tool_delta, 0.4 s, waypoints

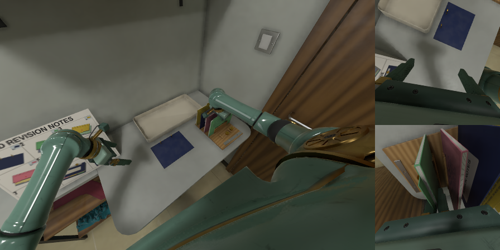R 207 557 522, 32 92 24, -61 1 79, 5. L -292 496 255, 27 90 34, 75 2 -66, 110. Base. Head -31 50. Camera 682, 0 77 64, 100 0 0

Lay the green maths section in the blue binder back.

R469497407499500505495 L500500500 B500500500
